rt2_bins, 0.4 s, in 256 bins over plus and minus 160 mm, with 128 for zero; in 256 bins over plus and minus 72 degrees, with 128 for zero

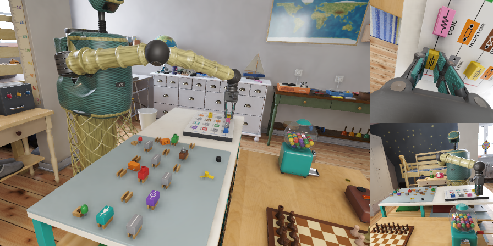R 724 400 49, 0 0 -100, -90 -43 0, 22. Base. Camera 1307 -755 441, -59 73 -34, 77 64 5

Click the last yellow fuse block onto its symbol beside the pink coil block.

0 128 128 141 128 128 128 255 128 128 128
